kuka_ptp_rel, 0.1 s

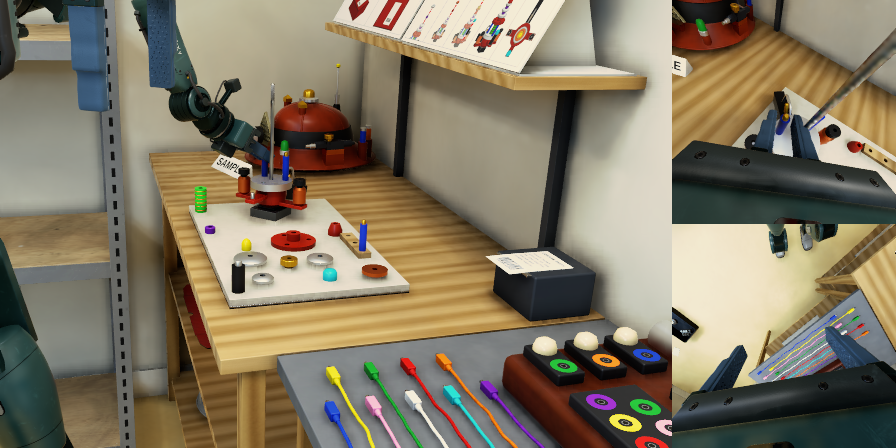R joints 116 46 -93 114 -67 97 -111, 381 -169 1176, 0 0 -100, 0 100 0, 110. L joints 17 104 -89 97 -26 -39 -16, 225 732 897, 48 66 -57, 81 -58 0, 21. Torso joints 468. Base. Camera 659 -739 1273, -18 93 -32, 98 20 4

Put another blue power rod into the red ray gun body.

L: GRIP(26.5)
